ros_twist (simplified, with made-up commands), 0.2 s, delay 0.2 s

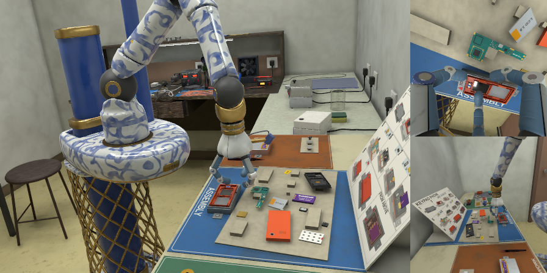R 429 111 43, -2 7 -100, 31 -95 -7, 44, tips 0 -31 133, 26 15 133, -26 15 132. Base. Camera 1035 -498 474, -73 61 -32, 66 74 -10

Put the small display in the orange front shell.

twist: {linear: {x: 0.189, y: 0.039, z: -0.019}, angular: {x: 0.40, y: -0.11, z: 1.02}}
gripper: {position: 0.046}
thumb: {thumb_x: 0.000, thumb_y: 0.000, thumb_z: 0.000}
index: {index_x: 0.000, index_y: 0.000, index_z: 0.000}
middle: {middle_x: 0.000, middle_y: 0.000, middle_z: 0.000}
cmd_vel: {linear: {x: 0.000, y: 0.000}, angular: {z: 0.00}}
